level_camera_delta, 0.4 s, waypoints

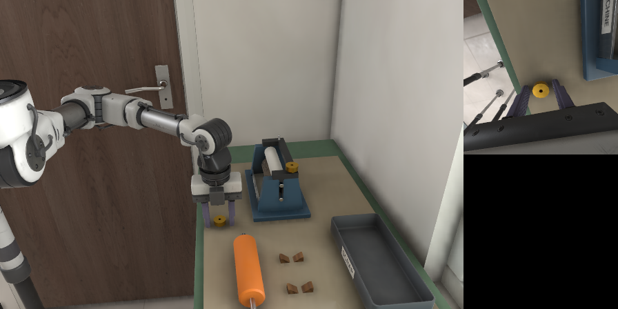R -57 558 700, 0 100 0, 100 0 5, 46. Base. Camera 583, -2 48 88, 100 5 0

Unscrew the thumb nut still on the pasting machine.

R511372501500543499500 B500500500
